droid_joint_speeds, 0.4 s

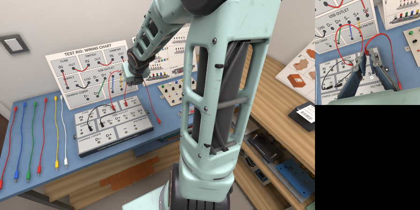R joints 30 15 29 125 -22 8 19, 566 -16 199, 57 4 -82, -2 -100 -6, 11. Torso joints 369. Base. Camera -9 103 683, 61 -27 -75, -41 -91 0

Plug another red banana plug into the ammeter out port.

[-1.23, 0.23, -1.31, 0.14, -0.17, -0.56, 0.24, 0.96, 0.000, 0.000, 0.000, 0.000]
